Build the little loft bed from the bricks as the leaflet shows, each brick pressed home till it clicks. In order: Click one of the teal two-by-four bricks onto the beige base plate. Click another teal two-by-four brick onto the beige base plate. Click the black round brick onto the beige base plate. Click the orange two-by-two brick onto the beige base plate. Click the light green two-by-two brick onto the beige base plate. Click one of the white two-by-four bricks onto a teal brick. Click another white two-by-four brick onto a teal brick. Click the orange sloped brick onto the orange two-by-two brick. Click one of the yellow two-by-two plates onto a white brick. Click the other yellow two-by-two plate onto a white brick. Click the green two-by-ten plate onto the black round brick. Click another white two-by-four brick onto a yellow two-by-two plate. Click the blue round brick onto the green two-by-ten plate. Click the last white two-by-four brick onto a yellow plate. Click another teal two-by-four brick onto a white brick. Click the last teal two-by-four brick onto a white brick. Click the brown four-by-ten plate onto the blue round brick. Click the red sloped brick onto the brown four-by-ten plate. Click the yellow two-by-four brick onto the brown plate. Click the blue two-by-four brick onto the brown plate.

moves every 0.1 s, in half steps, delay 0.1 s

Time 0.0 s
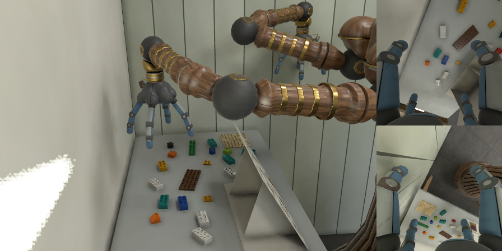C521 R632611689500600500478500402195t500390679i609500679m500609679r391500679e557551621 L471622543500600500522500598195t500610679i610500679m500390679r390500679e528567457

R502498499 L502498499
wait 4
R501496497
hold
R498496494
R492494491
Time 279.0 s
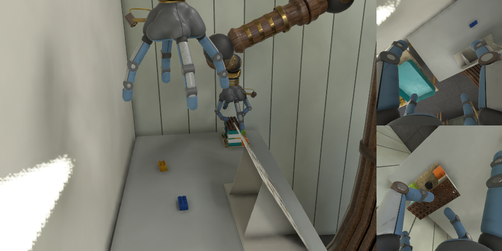C521 R549663669500600500402500480038t500471663i646500658m500529664r354500658e527559574 L493557444500600500471500596195t500610679i610500679m500390679r390500679e585501396

R502498481500478500500t500502499m500489499
R504500480500478500500t500503500m500495500
R504500480500476500500t500504500m500495499
R503500483500476500500t500506500m500497500
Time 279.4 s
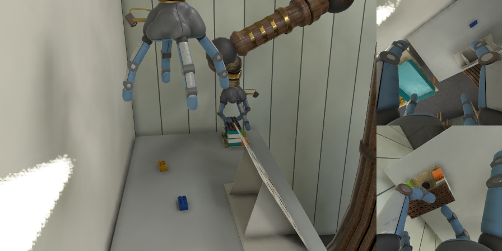C521 R549663665500600501407501463025t500474663i646500658m500519663r354500658e529562569 L493557444500600500471500596195t500610679i610500679m500390679r390500679e585501396

R503500483500480500500t500505500
R504500485498482501500t500505500
R503500488498484501500t500502500
R502500490500488500500t500502498i499500501m500496497r501500501
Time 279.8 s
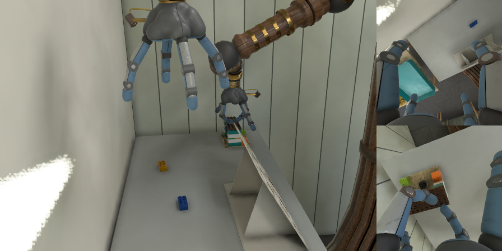C521 R549664662500600500414500449016t500481663i646500658m500516663r354500658e531564564 L493557444500600500471500596195t500610679i610500679m500390679r390500679e585501396

R503500492500492500500t500502500i500500499m500500499r501500500
Rt500501500i499500500m500498499
R502498499501498502500t500503498i497500502m500496497r502500502
Rt500501500i505500496m500501501r495500496
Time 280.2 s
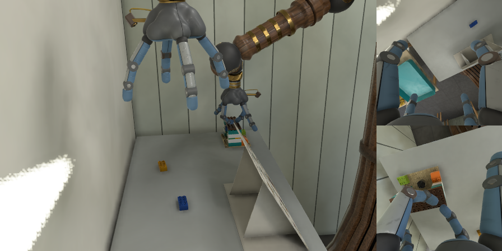C521 R549664660500600500417500444012t500483662i641500662m500514661r359500662e532565563 L493557444500600500471500596195t500610679i610500679m500390679r390500679e585501396

Ri505500496m500503502r495500496
Rr496500496
R502502499t500500501i504500496r498500498
R502514499i502500498
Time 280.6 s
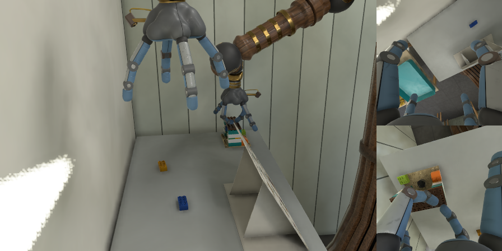C521 R549664660500600501417500444013t500484662i644500660m500516663r355500658e532565562 L493557444500600500471500596195t500610679i610500679m500390679r390500679e585501396

R504528498i502500498e509518500
R504528500i504500496e509520500
R503524501500500500500e506514499
R500520500
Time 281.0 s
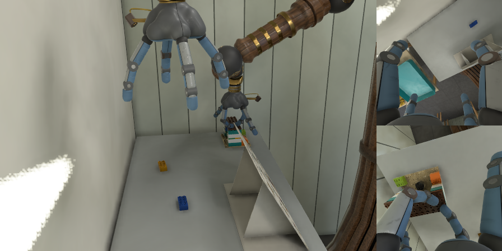C521 R549669660500600500417500444012t500484662i643500660m500516662r354500657e533568563 L493557444500600500471500596195t500610679i610500679m500390679r390500679e585501396

R500526500
R500528500i502500498r501500501
Ri501500499m500502502r503500502
R499510498t500498503i501500499r503500503
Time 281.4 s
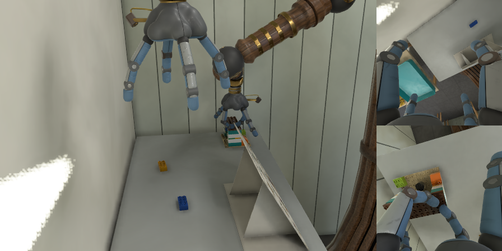C521 R550670661500600501417501444008t500486659i643500660m500514659r354500658e534569563 L494557443500600500471500596195t500610679i610500679m500390679r390500679e585501396

R497498499i501500499r503500502
R499486498
R500478500r502500501
R503480501m500501501
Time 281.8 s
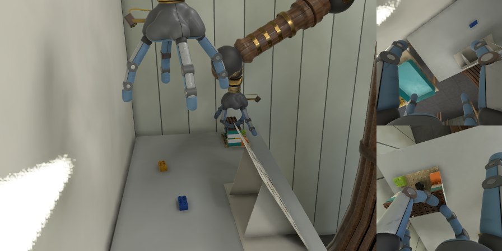C521 R549668660500600500417500444012t500484662i641500662m500516661r359500661e533568563 L493557444500600500471500596195t500610679i610500679m500390679r390500679e585502396

R503486503
R502490519
R500494539t500500501i505500496m500500501r495500497
R498498567e494512560
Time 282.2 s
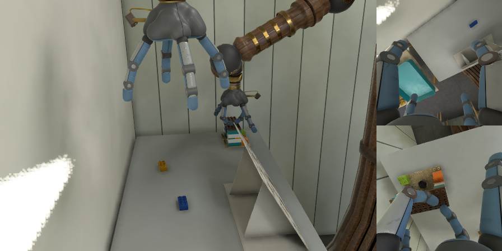C521 R549666663500600501417500444013t500484662i641500662m500516662r359500661e532567564 L493556443500600500471500596195t500610679i610500679m500390679r390500679e585501396

R495500590i505500496e495516581
R496500601e496512592
R497498598e500508590
R497498576
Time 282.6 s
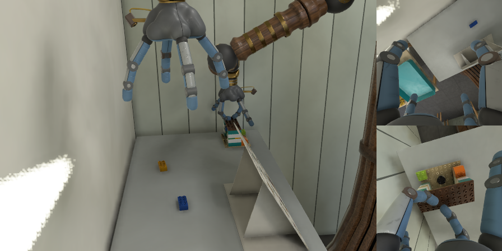C521 R548666683500600500417500444013t500484663i645500659m500516663r354500658e531569582 L493557444500600500471500596195t500610679i610500679m500390679r390500679e585501396

R499500551i502500498
R501508530r491496493
R500516515r486492490
R502522510r484490489
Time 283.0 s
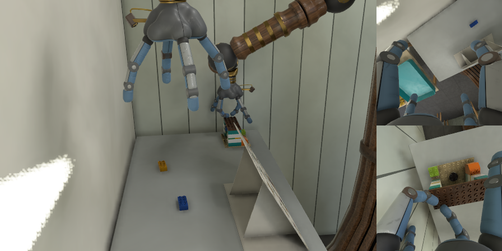C521 R547666691499600501419500441013t500484663i644500659m500516663r372509671e531570592 L494557442500600500471500596195t500610679i610500679m500390679r390500679e585501395

R502526510r482489487
R502528510r479488484
R502528508r476487481
R502530508r474486479
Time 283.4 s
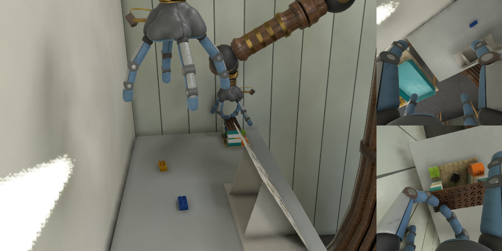C521 R547669691499600502420500440010t500486660i644500659m500515661r373509671e532572592 L494557443500600500471500596195t500610679i610500679m500390679r390500679e585501396

Rt500497503m500502503r473485478
R503512512t500496505r470485475
R503498512r468485472
R503488512t500495506m501505505r466487470
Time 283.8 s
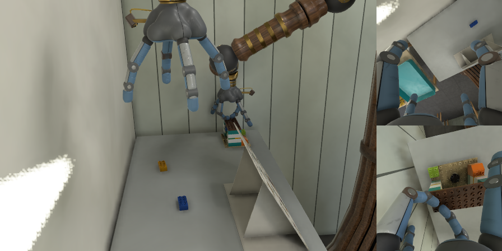C521 R547670691499600501420500440008t500486660i644500659m499513660r372506670e532572592 L493557443500600500471500596195t500610679i610500679m500390679r390500679e585501396

R504480514r465487467
R505478515t500496504m501504504r464487465
R504480514t500499501m501500500r462486462
Rt500502498m500499498r462486460
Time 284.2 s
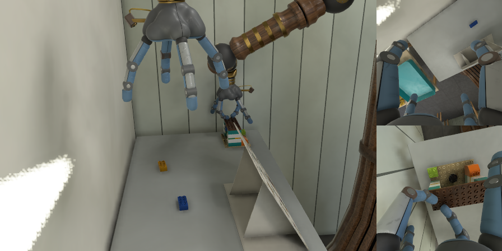C521 R547668690501600498421499439018t500481666i644500659m500518665r370505670e532571593 L493557443500600500471500596195t500610679i610500679m500390679r390500679e585501396

R503490516r461486458
Rt500502498m499499499r461486456
Rr461486455
Rr461486454
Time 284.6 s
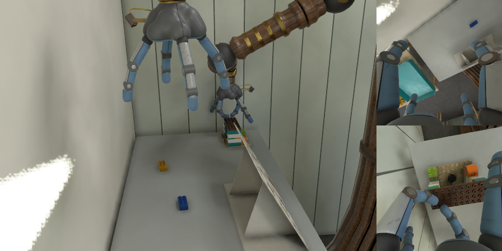C521 R547667690501600497422499438014t500483663i644500659m500517663r367503668e531570593 L493557443500600500471500596195t500610679i610500679m500390679r390500679e585501395

Rr460487452
Rr460487451
R504502518r460487450
R503510516r460487450
R502516519r460487450
R501522522r461488450
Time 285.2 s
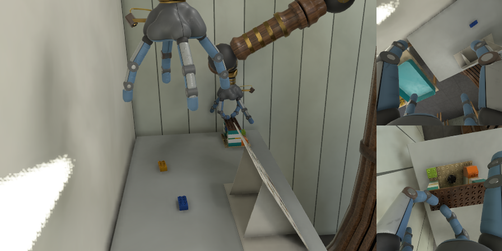C521 R547668689500600498422499437014t500484663i644500659m500517663r363501665e532571592 L493557443500600500471500596195t500610679i610500679m500390679r390500679e585501395

R500530524r464488453e505510511
R498536525e506512517
R498538525m501501502
hold
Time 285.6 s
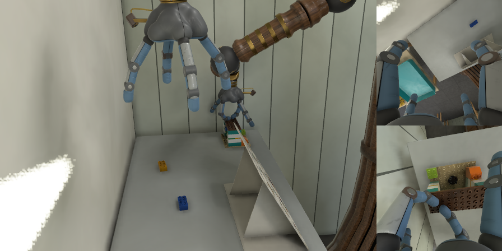C521 R548670689498600502423500436009t500485660i644500659m499514659r362501663e533574590 L494557442500600501471499596195t500610679i610500679m500390679r390500679e585501396

R496520524m501503504r464487453
R496502524t500497506
R496490524m501506506
R496482524t500496506m501506506
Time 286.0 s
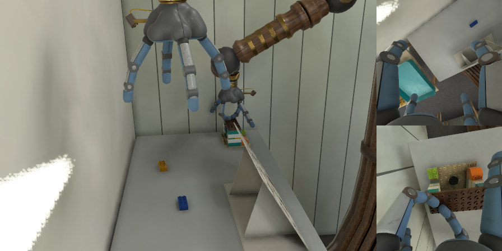C521 R548670689499600502423501436007t500486660i644500659m500513659r362501664e533574590 L493557443500600500471500596195t500610679i610500679m500390679r390500679e584502396

R500482524t500496505m500505506r464488453
R501484522t500498502m500501501r463488454
R503484505t500501498m500498498
R506486484r463489454
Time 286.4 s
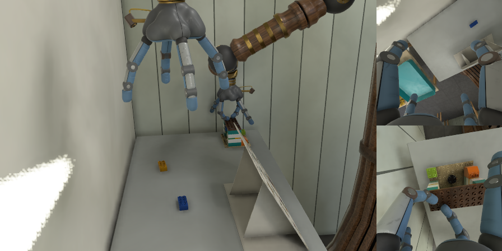C521 R547668689501600499423500436017t500482666i644500659m501519666r363499665e532572591 L493557443500600500471500596195t500610679i610500679m500390679r390500679e585501396

R508490450r465492454
R509490423r470494456e500488408
R509494405t500500499r479499464e504488395
R508498397r500508502e508486397
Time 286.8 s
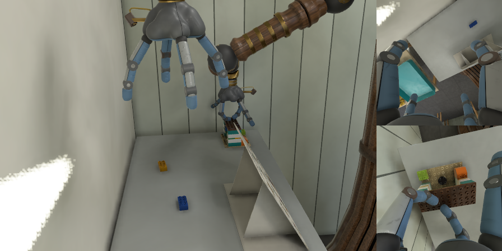C521 R548667679501600499419500441014t500483663i644500659m501517663r342484642e531570580 L493556445500600500472500596195t500610679i610500679m500390679r390500679e585501396

R506498418r509514512
R505500445r510513512
R504508474r508508508
R501516493r505505505
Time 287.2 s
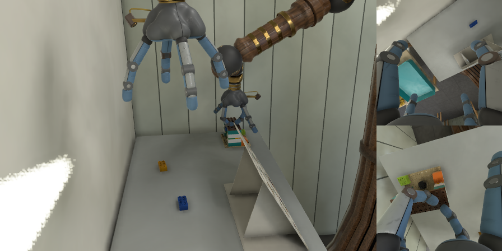C521 R549667661500600501417500444013t500483663i644500659m501516663r349495652e533567563 L493557443500600500471500596195t500610679i610500679m500390679r390500679e585501396

R503520501
R503522501
R503526501m499501501
R503536501
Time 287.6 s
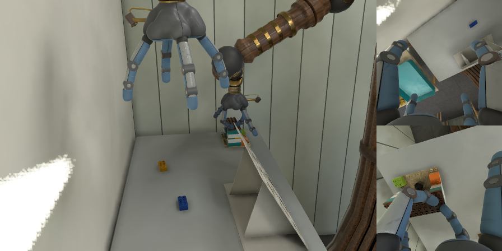C521 R549670660500600501417500444012t500484661i644500659m501515661r354500657e533568562 L493556444500600500471500596195t500610679i610500679m500390679r390500679e585501396

R503538501t500499503m499501502
Rt500499504m499502505
R505520502m499502507
R505502502
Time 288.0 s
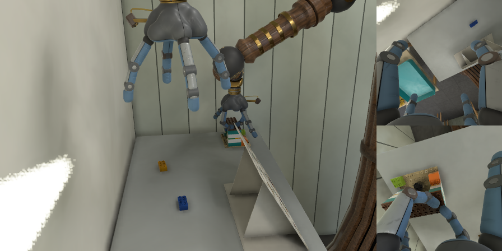C521 R549671659499600501417500444008t500488657i644500659m500515657r354500657e534569562 L494557442500600500471500596195t500610679i610500679m500390679r390500679e585501396

R505490502t500495507m499503508e499498494
R505484502t500494507e499496494
R503484501t500495505m499504504e500494496
R503488501t500500499m500502501
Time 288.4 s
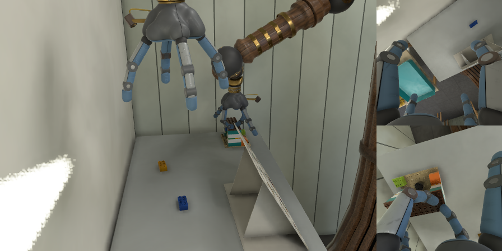C521 R549669660500600500417500444014t500483664i644500659m500516665r354500657e533568562 L493557444500600500471500596195t500610679i610500679m500390679r390500679e585502396

Rt500502497m500500498
Rm500499497
R502498499
hold
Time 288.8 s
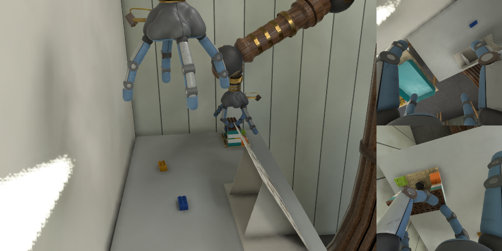C521 R549667660500600500417500444014t500483663i644500659m500517663r354500657e533567562 L493556444500600500471500596195t500610679i610500679m500390679r390500679e585501396

hold
R502492499
R502484499
R502474499
R502468499
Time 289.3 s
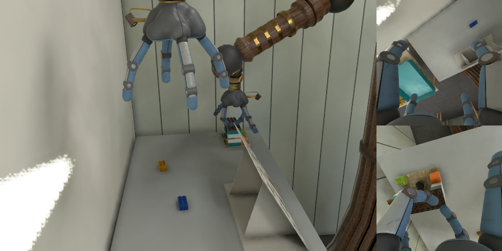C521 R549666660500600501417500444014t500483663i644500659m500517663r354500657e533566562 L493556444500600500471500596195t500610679i610500679m500390679r390500679e585501396

R502472499
R503478501
R503488501
hold
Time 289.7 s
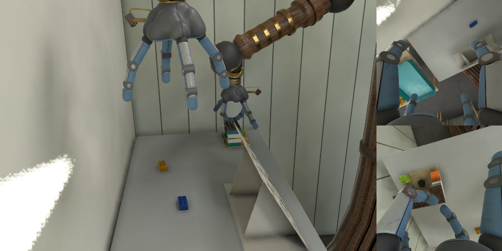C521 R549660660500600501417500444014t500483663i644500659m500517663r354500657e532563561 L493557444500600500471500596195t500610679i610500679m500390679r390500679e585501396

hold
hold
R502504499
R502508499
R502508499
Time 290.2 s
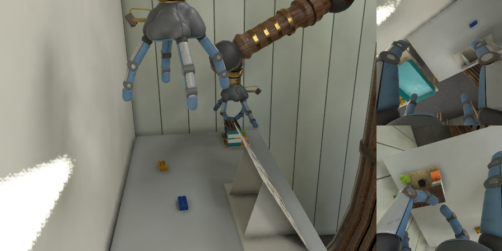C521 R549660660500600500417500444014t500483663i644500659m500517663r354500657e532563561 L493557444500600500471500596195t500610679i610500679m500390679r390500679e585501396

R503504501
hold
hold
hold
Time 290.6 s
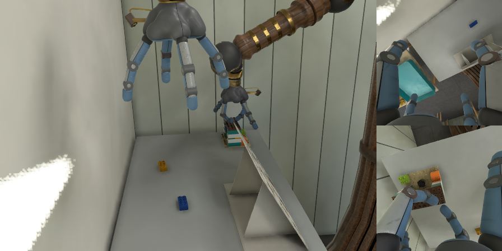C521 R549661660500600500417500444014t500483663i644500659m500517663r354500657e532564561 L493557444500600500471500596195t500610679i610500679m500390679r390500679e585501396

Rt500496503m500503503
Rt500481512m500517510
Rt500444521m500555521
Rt500432515m500571516
Rt500441503m501562505
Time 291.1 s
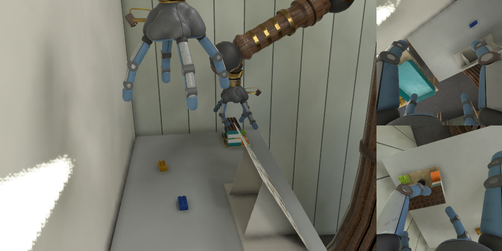C521 R549661660500600500417500444088t500444683i644500659m499552681r354500657e532564561 L493557444500600500471500596195t500610679i610500679m500390679r390500679e585501396

Rt500471497m501535497
Rt500480496m500520496
Rt500487497m500513497
Rm500510497
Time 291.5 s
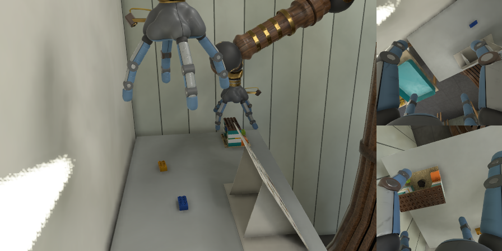C521 R549661660500600500417500444187t500396681i644500659m500602681r354500657e532564561 L493557444500600500471500596195t500610679i610500679m500390679r390500679e585501396

hold
hold
Ri502500498m500499500
R502496499t500510500m500493500
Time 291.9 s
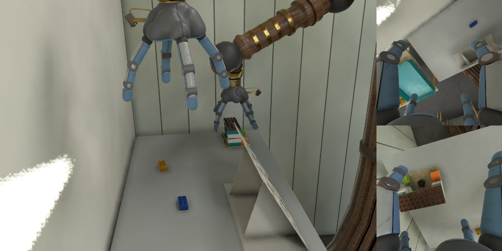C521 R549661660500600500417500444195t500390679i644500659m500609679r354500657e532564561 L493557444500600500471500596195t500610679i610500679m500390679r390500679e585501396

R502494499t500513500m500488500
R502492499t500511499m500488500
R502492499t500507499m500489500
R503492497500498500500t500505500m500488500
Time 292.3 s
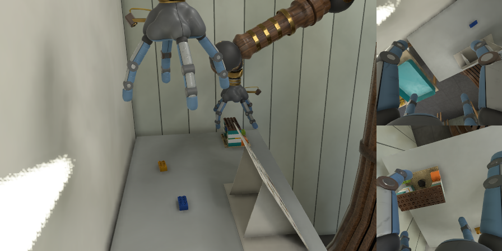C521 R549660660500600501417500444173t500404679i643500660m500596679r354500657e532563561 L493557444500600500471500596195t500610679i610500679m500390679r390500679e585501396

R502492495t500505500m500488500
R502492490500496500500t500506500m500488500
R503492483500492500500t500507500m500488500
R506494469500484500500t500508500m500488500
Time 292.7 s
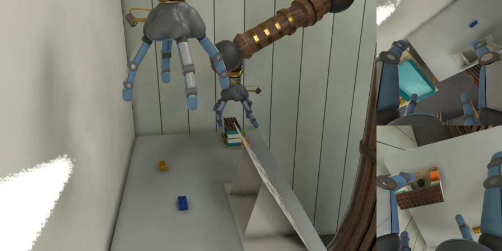C521 R549659658500600501419500442150t500411679i643500660m500581679r354500657e532563560 L493557444500600500471500596195t500610679i610500679m500390679r390500679e585501396

R508496455500476500500t500508500m500488500e522510448
R507502444500472500500t500508500m500488500e528512437
R509508439500470500500t500508500m500488500e534514434
R508512437498470501500t500509500m500488500e537514432
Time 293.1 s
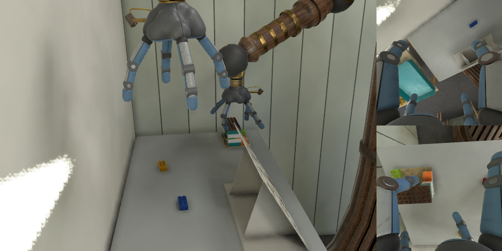C521 R550659648500600501431501428125t500422679i643500660m500566679r354500657e536564549 L493557444500600500471500596195t500610679i610500679m500390679r390500679e585501396

R508514437498470501500t500509500m500488500
R508516435500470500500t500511500m500488500
R508518435500470500500t500512500m500488500
R508518435499470498500t500512500m500488500
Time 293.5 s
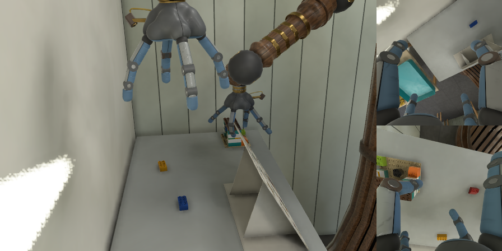C521 R552662633499600501450501413098t500434679i643500660m500552679r354500657e545567534 L493557444500600500471500596195t500610679i610500679m500390679r390500679e585501396

R508520435497470499500t500512500m500488500
R508520435498470501500t500512500m500487500e556508439
R508522437500470500500t500512500m500494500e560508439
R507524439500470500500t500512500m500494500e556504446
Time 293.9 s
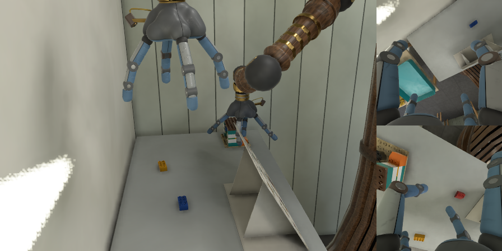C521 R553667619500600501471501404067t500450679i643500660m500537679r354500657e556569520 L493557443500600500471500596195t500610679i610500679m500390679r390500679e585501396

R506524440498470501500t500512500e555504453
R507524444498470501500t500503500m500497499e557506456
R506526447500470500500t500505498i501500499m500490496r503500503e557508461
R504528452500472500500t500503500i503500497m500499500r500500501e553508467
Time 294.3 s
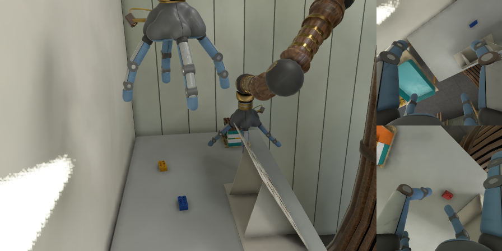C521 R554672605499600501495500400052t500461679i643500660m500533679r354500657e569570509 L493557443500600500471500596195t500610679i610500679m500390679r390500679e585501396

R505530458500476500500t500504500i503500497m500502501e546508475
R503524472498484501500t500503501r499500499e529508487
R503516488497492499500t500504498i502500498m500494497r501500501
R501508497500496500500t500501500i505500496m500501500r499500498
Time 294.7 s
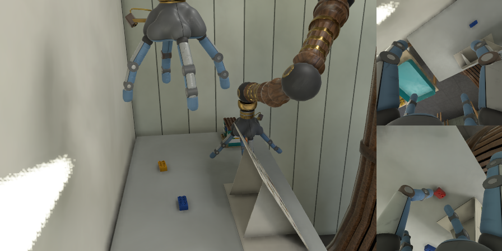C521 R555678597499600500510500401046t500466679i643500661m500532679r355500659e580572503 L493557443500600500471500596195t500610679i610500679m500390679r390500679e585501396

R501504502r498500498
R501502502i503500497
Rr497500497
Rr496500496
hold
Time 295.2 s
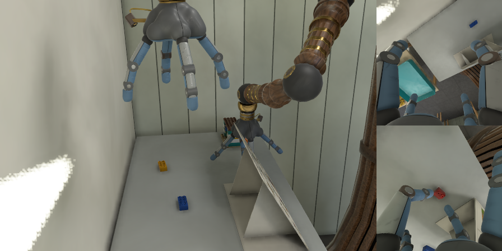C521 R555679597499600501511501401047t500467679i646500658m500533678r357500660e581573503 L493557443500600500471500596195t500610679i610500679m500390679r390500679e585501396

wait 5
R502502504
hold
hold
hold
R503506501
R503512501
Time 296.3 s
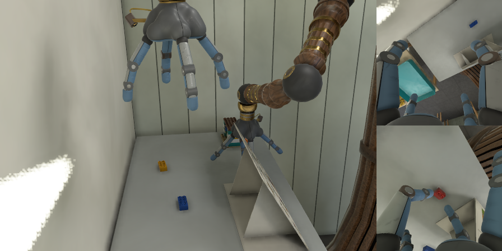C521 R555679597499600501511501401047t500467679i646500658m500533679r357500660e581573503 L493557443500600500471500596195t500610679i610500679m500390679r390500679e585501396

R503520501
R503526501
R503528503
R501526502
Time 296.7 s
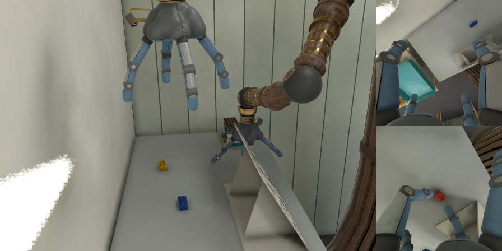C521 R555683597499600501511501401047t500467679i646500658m500533679r357500660e581575504 L493557443500600500471500596195t500610679i610500679m500390679r390500679e585501396

R501518502
R501510502
R501504502
hold
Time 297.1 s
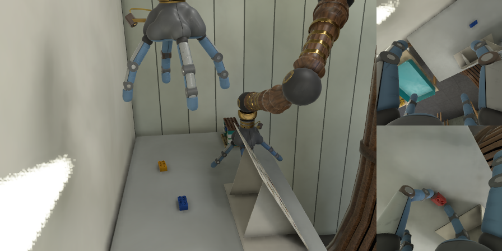C521 R555688597499600500511501401047t500467679i646500658m500533679r357500660e581576505 L493557443500600500471500596195t500610679i610500679m500390679r390500679e585501396

hold
R502502504t500505500m500496500r497500497
hold
Rt500505500m500496500
R503500501t500505500m500495500
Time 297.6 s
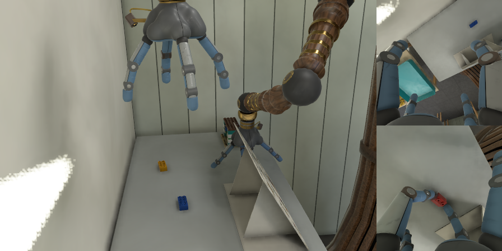C521 R555688597499600501511501401039t500471679i646500658m500530679r358500661e581577505 L493557443500600500471500596195t500610679i610500679m500390679r390500679e585501396

Rt500505500
Rt500505500m500495500
Rt500505500m500495500
R501498502t500501500m500499500
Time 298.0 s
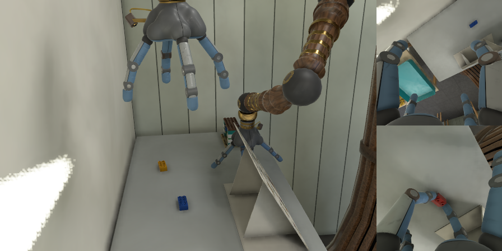C521 R555688597499600501511501401029t500477679i646500658m500525679r358500661e581577505 L493557443500600500471500596195t500610679i610500679m500390679r390500679e585501396

R501492502t500507496i497500503m500489494r498500498
R501484502t500515491i493500506m500478487r501500501
R501470502t500520487i493500506m500471481r505500504
R501462502498502501500t500519488i492500506m500472482r507500505e495484494
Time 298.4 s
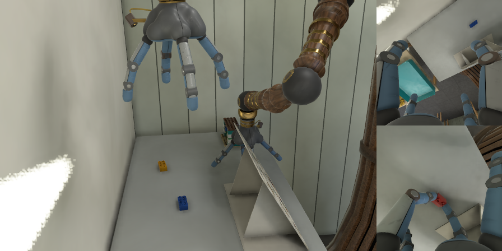C521 R555686597499600501511501401026t500478678i641500662m500524678r360500663e581576505 L493557443500600500471500596195t500610679i610500679m500390679r390500679e585501396

R501464506497506499500t500519489i492500506m500471483r507500506e489486496
R501470513499510498500i492500506m500472483r508500505
R500470524500522500500i492500505r507500505
R497466537500532500500i492500505r503500502
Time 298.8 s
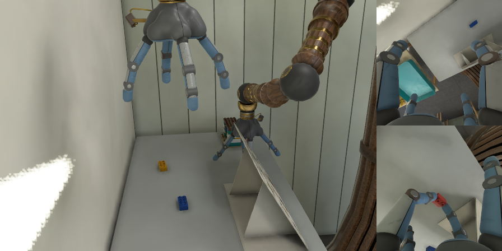C521 R555678599500600500505500400025t500479678i632500669m500523678r371500671e579573504 L493557443500600500471500596195t500610679i610500679m500390679r390500679e585501396

R497468546500536500500i492500505
R498472547500538500500i492500504
R498472547500538500500
R498472549500536500500
